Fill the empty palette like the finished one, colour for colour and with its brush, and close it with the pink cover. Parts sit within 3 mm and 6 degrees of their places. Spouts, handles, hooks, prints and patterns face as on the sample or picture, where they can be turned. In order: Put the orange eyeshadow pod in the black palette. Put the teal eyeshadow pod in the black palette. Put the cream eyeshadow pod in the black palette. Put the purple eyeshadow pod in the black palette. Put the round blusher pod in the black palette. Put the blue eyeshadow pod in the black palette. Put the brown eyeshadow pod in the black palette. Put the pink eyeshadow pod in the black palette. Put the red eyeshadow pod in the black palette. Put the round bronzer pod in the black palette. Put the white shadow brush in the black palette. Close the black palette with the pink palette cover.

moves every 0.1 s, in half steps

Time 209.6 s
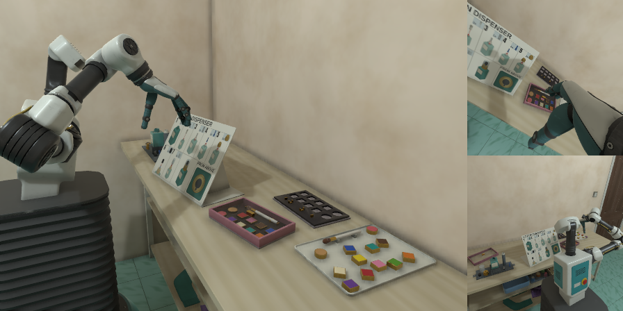C518 R451552493500600500588500547096t515488623i521606624m504606625r487607622l472604602e393547424

R498494504
Rm500498500
Ri498500500m500481499r500489501l500498501
Ri496500500m500456485r500458494l502476507
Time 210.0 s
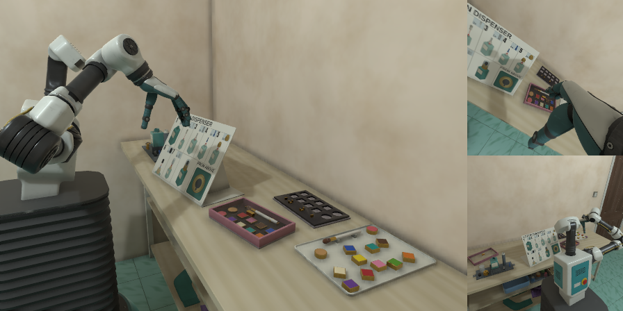C518 R451552493500600500588500547096t515488623i520606624m504595625r487600622l472603603e394548424

Ri495500500m502444462r502436467l506446496
Rm502457456r503448447l507438468
Ri498500500m502481467r502476454l504461454
Rr501496475l501488464
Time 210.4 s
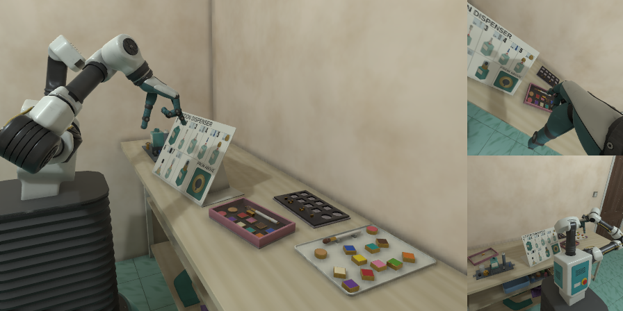C518 R451552493500600500588500547071t515488623i516604624m506544580r490540571l478538570e394548424

Rm500499493r500500493l500500483
Rm500500496
R498486504r500500498l501500496e500494500
R496472503500500498500e492474497
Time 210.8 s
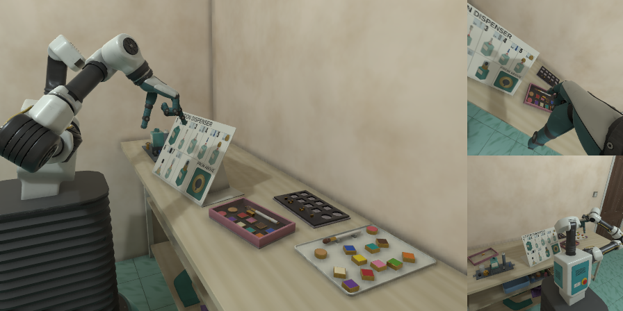C518 R451552493500600500588500547072t515488623i516605624m506544575r490540567l478539561e393547424

R494452501e472440494
R494438503e448402499
R496432503e439380504
R497442506e467410504
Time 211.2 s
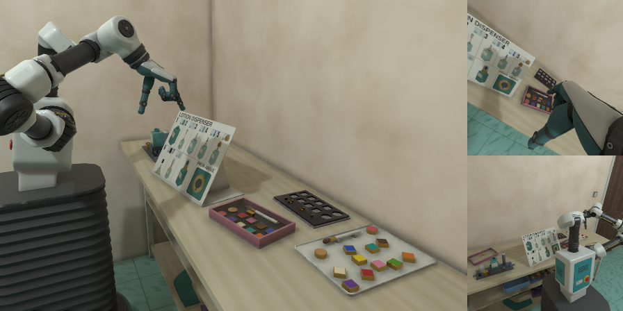C518 R449540493501600500588500547072t515488623i516605624m506544575r490540566l479539559e382527424

R501452506e492442499
R505458507e501452496
R505466505e517472492
R503482506500500500500e528498489
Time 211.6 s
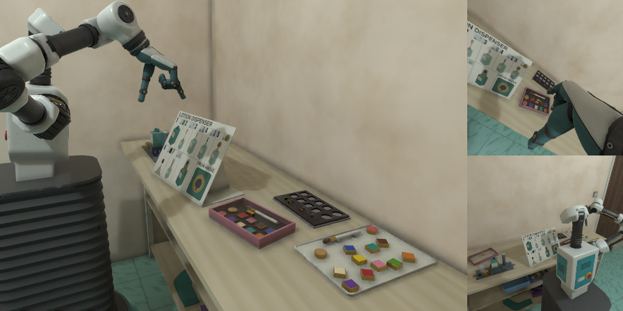C518 R450533493500600500588500547072t515488623i516605624m506544575r490540566l479539559e380515424

Re525512493
hold
hold
hold
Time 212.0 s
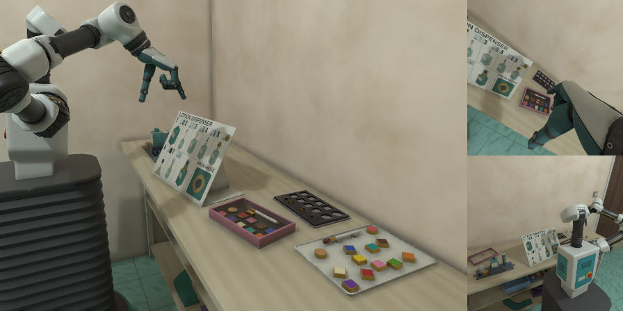C518 R451533493500600500588500547072t515488623i516605624m506544575r490540566l479539559e382516424

R498492504500500500500
R499494504
R506492503502502500500
R516488500504506497500
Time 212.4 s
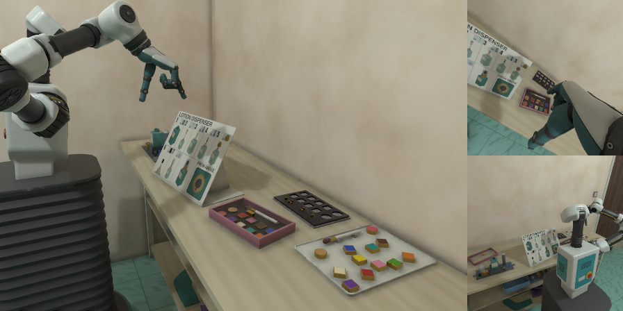C518 R451533493500600501589499546072t515488623i516605624m506544575r490540566l479539559e382515424

R531482496507510495500
R543476492511514491500
R558472487515518490500
R569470481520522488500
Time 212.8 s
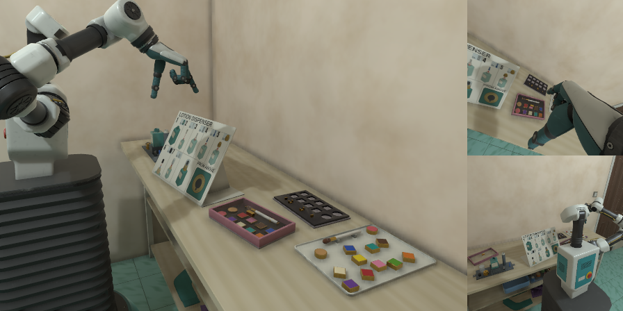C518 R461529491506599510593490536072t515488623i516605624m506544575r490540566l479539559e386519423

R580470472524528489500
R591472465526534487500e560568502
R598480456528538487500e566574507
R606488447530542488500e565576512
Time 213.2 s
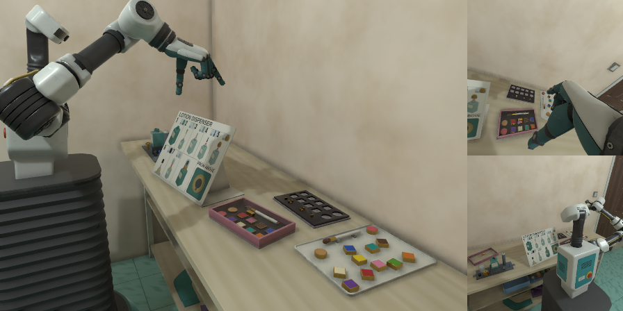C518 R478525484517596523597480515072t515488623i516605624m506544575r490540566l479539559e396529424

R609500438532546490500e562578518
R610514432533550494500e560578522
R609530425533552496500
R605548423531554498500e552584533
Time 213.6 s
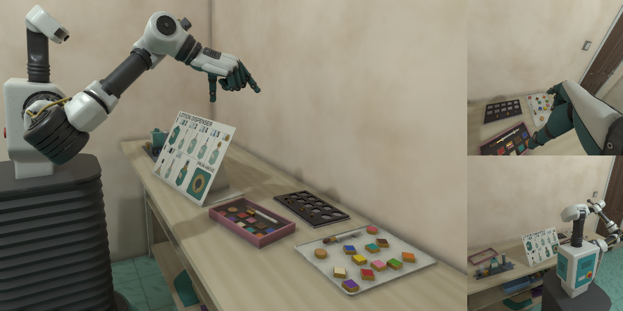C518 R500528471531588537595477477072t515488623i516605624m506544575r490540566l479539559e408544428

R599566422528556500500e552588537
R589584423526556501500e547584544
R578598427522556503500e539580543
R565610434519554507500e532578547
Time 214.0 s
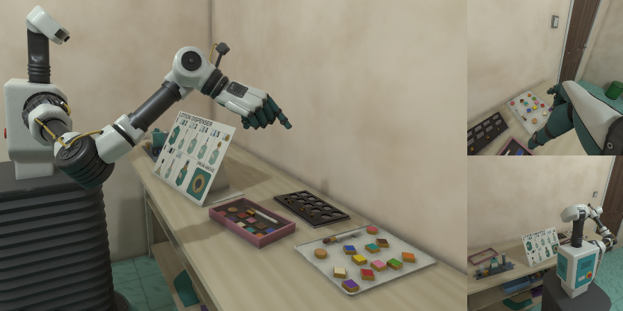C518 R521547453545581538576487436072t515488623i516605624m506544575r490540566l479539559e417561436

R552612442515552506500
R538614453511548507500
R527614461507544509500
R518606470505540509500
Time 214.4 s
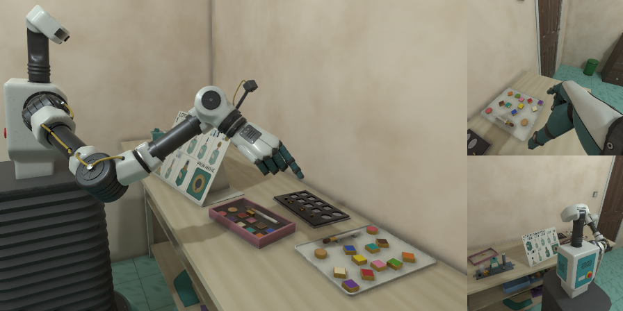C518 R529568444551581530555497417072t515488623i516605624m506544575r490540566l479539559e422574445

R509598477503536508500
R502588484501530506500
R499572490499524506500
R497556496497518506500
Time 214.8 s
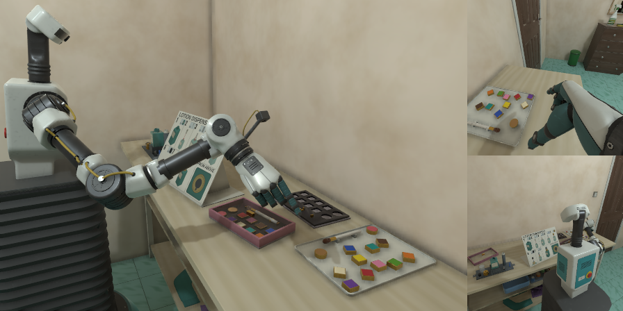C518 R531588440552583520535500406072t515488623i516605624m506544575r490540566l479539559e423583452

R496538498498512504500
R496522499498508502500
hold
hold
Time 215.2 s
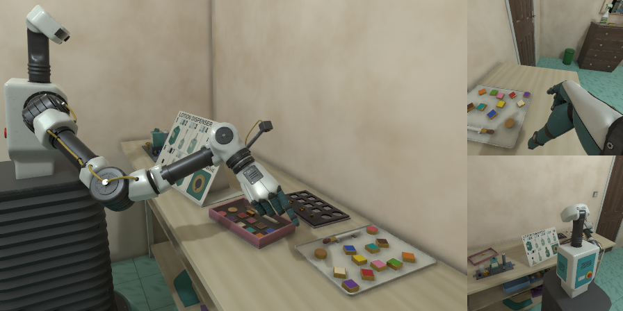C518 R531593440552584516530500405072t515488623i516605624m506544575r490540566l479539559e424586456

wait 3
R496496501
R494494501
R494492501
hold
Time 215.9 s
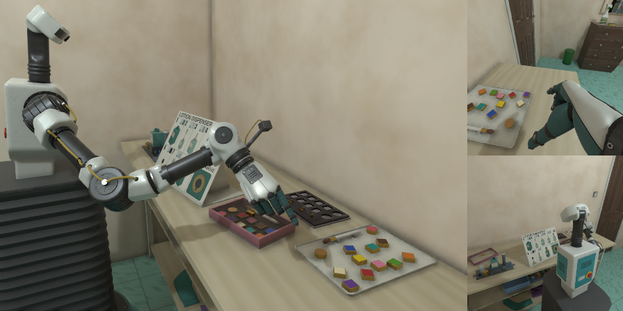C518 R531593440552584516530500405072t515488623i516605624m506544575r490540566l479539559e423586455

hold
R496494501
hold
R496496501t500504501i499496501
R492504503t500512501i499489501
R485516504500498500500t500511501i500489501
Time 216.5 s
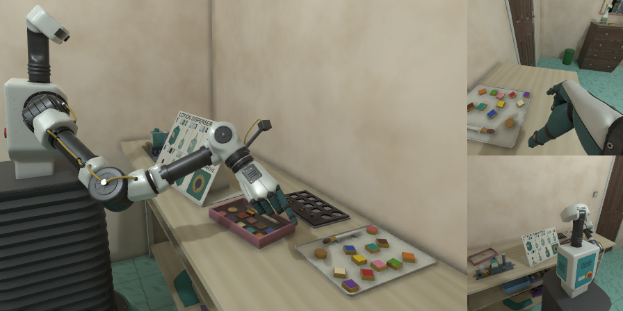C518 R530593440552584516530500405065t515492624i515601625m506544575r490540566l479539559e423586455

R475534507500496500500t500513500i500487500
R466548510t500512500i500487500
R464554511502496500500t500513500i500487500
R466550512502496500500t500514500i500487500
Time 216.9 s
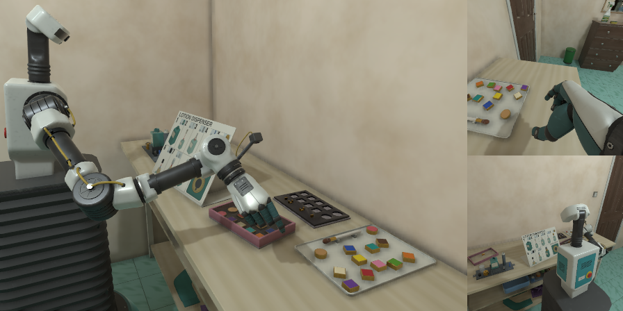C518 R525602442551584518532500405041t515508624i515584625m506544575r490540566l479539559e415588446

R475536509500496500500t500512500i500489500
R481524508t500509500i500495500
R489512505500498500500t500502500i500496500
Rt500502500
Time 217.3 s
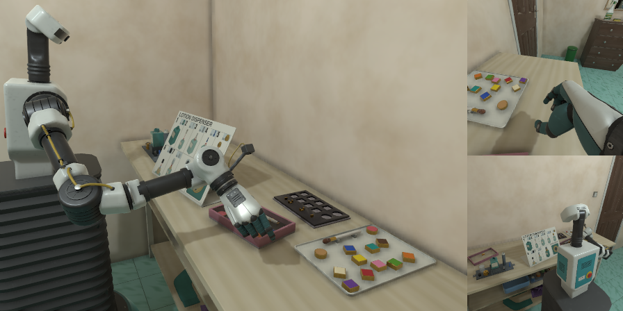C518 R521609443551584518534500406024t515520624i515575625m506544575r490540566l479539559e410587441

Rt500502500i500495500m500500499
Rt501516497i502483497m500500497r500501498l500500498
Rt500506499i500494499m500500499r500500499l501500500
Rt499498500i499504500m500500501r500500501l500500501
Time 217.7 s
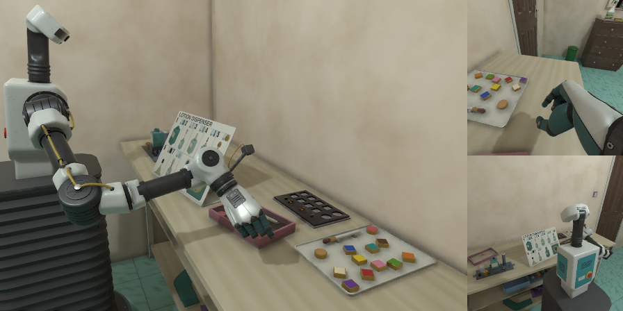C518 R521609443551584519535500406012t516527623i516564624m506544573r490540565l479539558e410587441

Rr500500501 B499497502
B498492505
B498488508
B497484510
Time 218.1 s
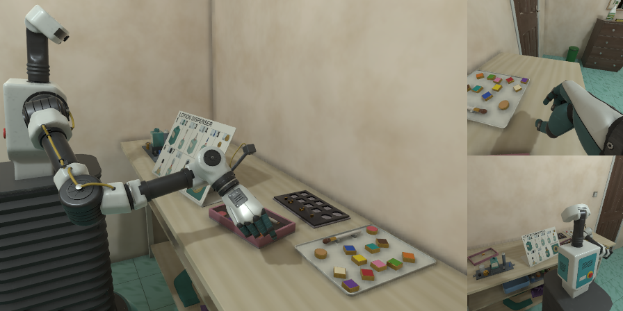C518 R523608443551584519536500407021t514522624i515572625m506544574r490540566l478539560e412587440

B496480513
Rt501500500 B495475516
B495472518
B495469520
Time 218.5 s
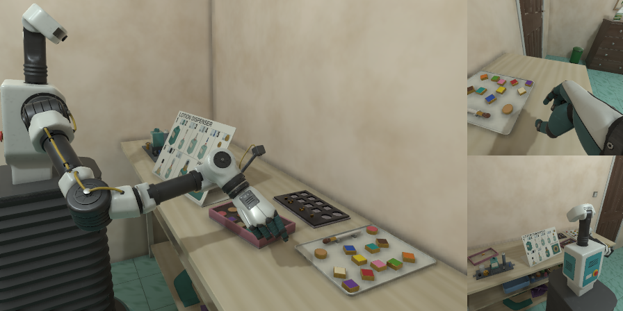C518 R530609442550584522540500408022t515521624i515573625m506544574r490540566l478539560e419587434

B494466522
B493463524
B493460526
B493458527
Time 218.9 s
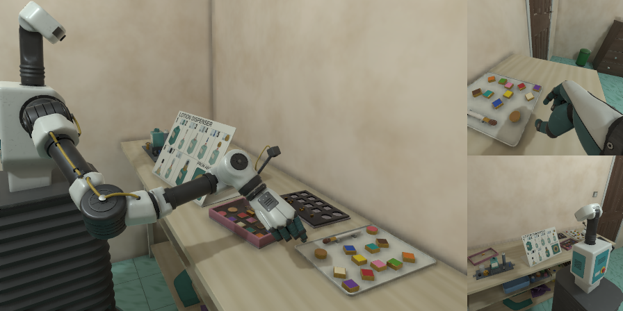C518 R541608441548584525546500411022t515521624i515573625m506544574r490540566l478539560e431587425

B492456528
B492453530
B492453530
B492452531
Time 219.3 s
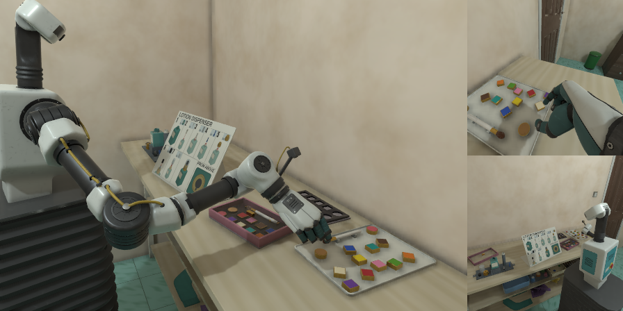C518 R555609440546584529554500416022t515521624i515573625m506544574r490540566l478539560e446587415

B491451532
B491451532
B491451531
B492451531
